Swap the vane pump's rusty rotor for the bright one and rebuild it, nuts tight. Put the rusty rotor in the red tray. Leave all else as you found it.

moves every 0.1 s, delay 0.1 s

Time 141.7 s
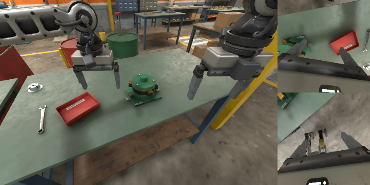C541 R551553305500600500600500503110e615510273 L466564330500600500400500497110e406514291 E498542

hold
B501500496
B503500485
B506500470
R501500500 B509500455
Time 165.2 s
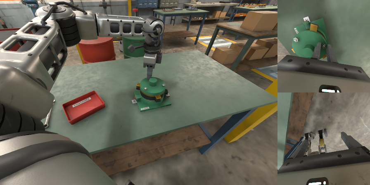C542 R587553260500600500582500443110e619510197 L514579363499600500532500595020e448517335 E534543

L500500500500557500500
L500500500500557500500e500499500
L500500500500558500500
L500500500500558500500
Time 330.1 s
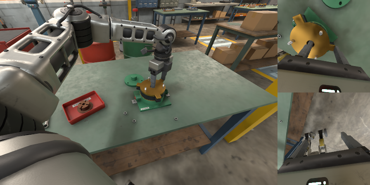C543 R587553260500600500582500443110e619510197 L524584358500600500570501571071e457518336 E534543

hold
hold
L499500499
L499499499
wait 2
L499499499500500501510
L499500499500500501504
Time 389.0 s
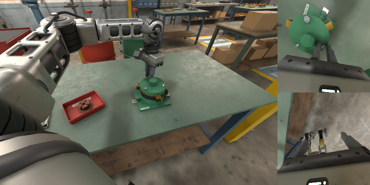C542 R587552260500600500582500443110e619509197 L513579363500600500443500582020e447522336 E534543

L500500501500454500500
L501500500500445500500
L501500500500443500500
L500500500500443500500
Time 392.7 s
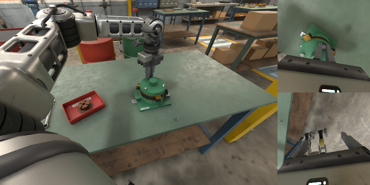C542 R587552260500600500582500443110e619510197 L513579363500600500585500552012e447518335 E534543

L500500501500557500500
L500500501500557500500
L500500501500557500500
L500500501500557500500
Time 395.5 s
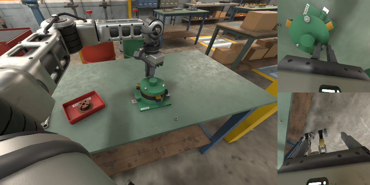C542 R587552260500600500582500443110e619510197 L513579363500600500444500583020e446523336 E534543

L500500500500475500500
L500500500500454500500
L501500500500445500500e502496500
L500500500500443500500
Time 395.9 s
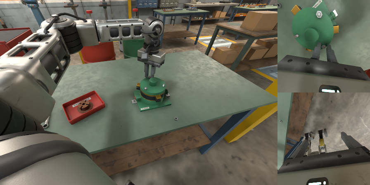C542 R587552260500600500582500443110e619510197 L514579363500600500412500548020e447523336 E534543

L500500500500443500500
L500501500500443500500
L500500500500442499500
L500500500500442499500e498496499
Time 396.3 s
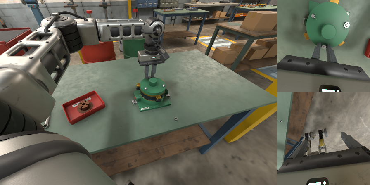C542 R587553260500600500582500443110e619510197 L514579363499600500407499464020e447523336 E534543

L500500500500443500500
L500499500500443500500
L500500500500443500500
L500500500500443500500
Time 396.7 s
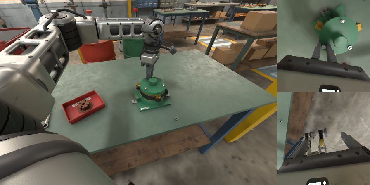C542 R587552260500600500582500443110e619510197 L514578363500600500468500405020e447521336 E534543

L500500500500442500500
L500500500500442500500e499495499
L500500500501443500500
L500500500501443500500
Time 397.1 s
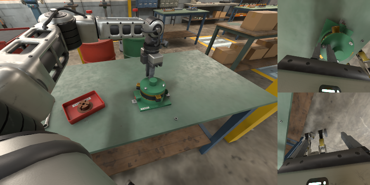C542 R587552260500600500582500443110e619510197 L514579363500600500552500415020e447520336 E534543

L500500500500443500500
L499500501500443500500
L500500500500443500500
L500500500500442500500e500495499
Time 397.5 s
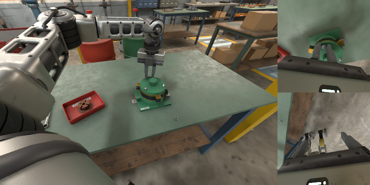C542 R587552260500600500582500443110e619510197 L514579363499600500599501485020e447520336 E534543

L500500500500442500500
L500500500500443500500
L500500500500443500500
L500500500501447500500
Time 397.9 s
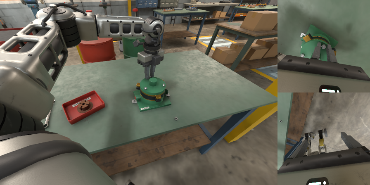C542 R587552260500600500582500443110e619510197 L513579363500600500575501566020e447518335 E534543

L500500500501467500500
L500500500500488500500
hold
hold
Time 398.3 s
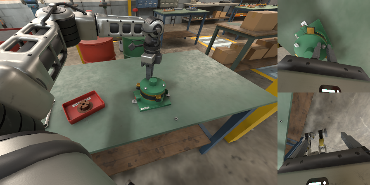C542 R587552260500600500582500443110e619509197 L514579363500600500542500591020e447518335 E534543

L500500500500501500480
hold
hold
hold
L500500500500504500500
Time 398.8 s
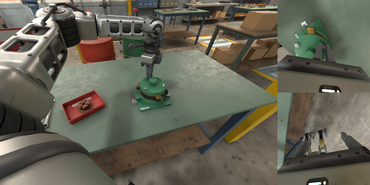C542 R587552260500600500582500443110e619509197 L514579363500600500543500590012e447518335 E534543

L500500500500524500500
L500500500500546500500e500499500
L500500500500555500500
L500500501500557500500
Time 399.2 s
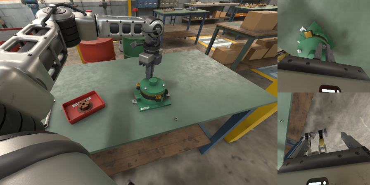C542 R587552260500600500582500443110e619509197 L513579363500600500572500569012e447518335 E534543

L500500501500558500500
L500500501500557500500
L500500500500557500500
L500500500500557500500e500500500
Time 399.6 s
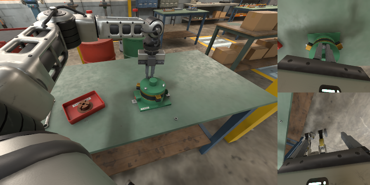C542 R587552260500600500582500443110e619510197 L513579363500600500599500489012e447520336 E534543

L500500500500558500500
L501500501500558500500
L500500501500557500500
L500500501500557500500
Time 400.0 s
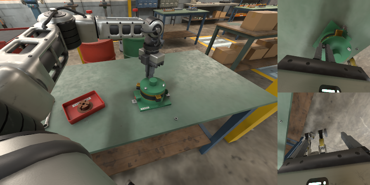C542 R587552260500600500582500443110e619510197 L514579363500600500555500417012e447520336 E534543

L500500500500557500500
L501500500500557500500e501498500
L501500500500558500500
L501500500500558500500
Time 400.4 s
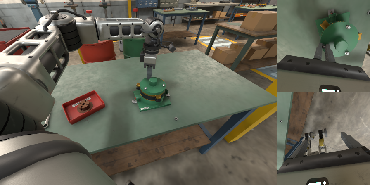C542 R587552260500600500582500443110e619509197 L514579363500600500472500404012e447521336 E534543

L500500500500557500500
L500500500500557500500
L500500500500558500500
L501500500500558500500
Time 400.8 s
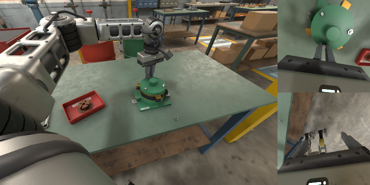C542 R587552260500600500582500443110e619510197 L513579363500600500409500460012e447522336 E534543

L501500500500557500500e501499500
L500500500500557500500
L500500500500558501500
L500500500500554501500
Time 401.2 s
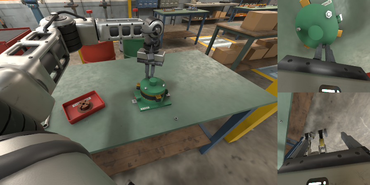C542 R587552260500600500582500443110e619510197 L514579363500600500410500544012e446522336 E534543

L500500500500533500500
L500500500500511500500
hold
hold
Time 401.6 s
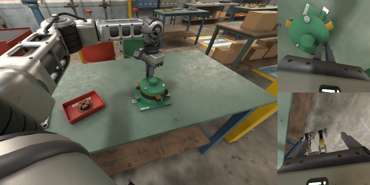C542 R587552260500600500582500443110e619509197 L513579363500600500444500583012e447523336 E534543

L500500500500500500510
L500500500500500500508
hold
hold
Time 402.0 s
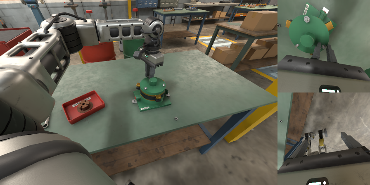C542 R587552260500600500582500443110e619509197 L514579363500600500444500583020e447523336 E534543

L500500500500487500500
L500500500500464500500
L500500500500448500500e501496500
L500500500500443500500
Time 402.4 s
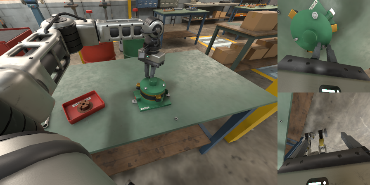C542 R587552260500600500582500443110e619510197 L513579363500600500419500558020e447523336 E534543

L501500500500443500500
L500501500500443500500
L500500500500443499500
L500500500500442499500e498495499
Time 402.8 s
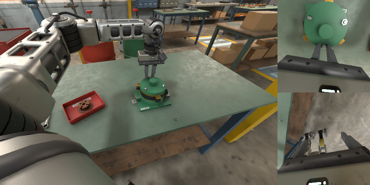C542 R587553260500600500582500443110e619510197 L514579363499600500403499475020e447523336 E534543

L500500500500442500500
L500499500500443500500
L500500500500443500500
L500500501500443500500
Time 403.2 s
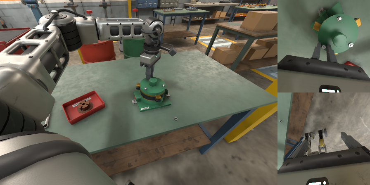C542 R587552260500600500582500443110e619510197 L514579363500600500457500410020e447521336 E534543

L500500500500443500500
L500500500500443500500
L500500500501443500500e499495499
L500500500501442500500
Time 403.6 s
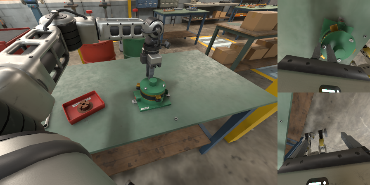C542 R587552260500600500582500443110e619510197 L514579363500600500541500409020e447521336 E534543

L500500500500442500500
L500500500500443500500
L500500500500443500500
L500500500500443500500
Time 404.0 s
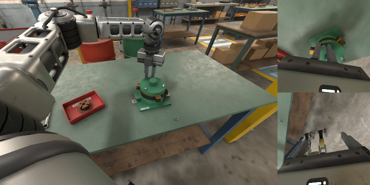C542 R587552260500600500582500443110e619510197 L514579363500600500596500473020e447520336 E534543

L499500500500443500500e500494499
L500500500500443500500
L501500500500443500500
L500500500500442500500
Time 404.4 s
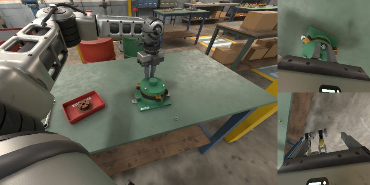C542 R587552260500600500582500443110e619510197 L514579363500600500583500556020e447518335 E534543

L500500500501455500500
L500500500500479500500
L500500500500495500500
hold
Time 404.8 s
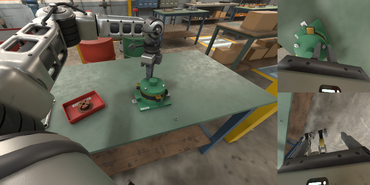C542 R587552260500600500582500443110e619510197 L514579363500600500544500590020e447518335 E534543

hold
L500500500500501500480
hold
hold
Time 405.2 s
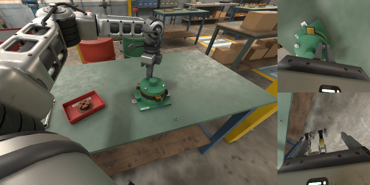C542 R587552260500600500582500443110e619510197 L514579363499600500544500590012e447518335 E534543

hold
L500500501500513500500
L500500501500536500500
L500500501500551500500
L500500501500557500500
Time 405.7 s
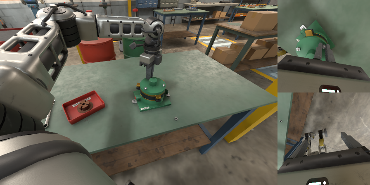C542 R587552260500600500582500443110e619510197 L514579363499600500565500576012e447518335 E534543

L500500501500558500500e500500500
L500500501500558500500
L500500501500558500500
L500500501500557500500
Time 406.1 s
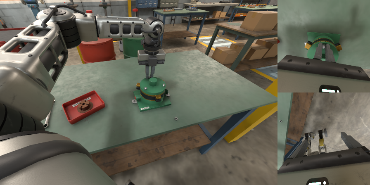C542 R587552260500600500582500443110e619510197 L513579363499600500600501500012e447519336 E534543

L501500501500557500500
L501500501500558500500
L501500501500558500500e500500500
L501500501500558500500
